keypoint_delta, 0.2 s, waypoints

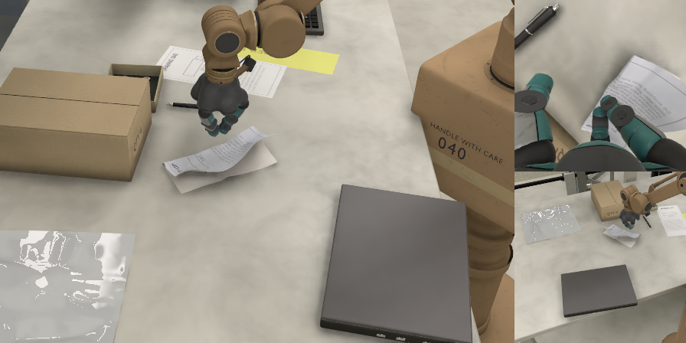R -43 850 1208, -4 99 9, 44 10 -89, 46, tips 0 -77 120, 10 6 120, -10 6 120. Camera 910, 3 62 78, 100 -4 0

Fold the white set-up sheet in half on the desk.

R510520509497500504501501496t500500500i499500500m501500500
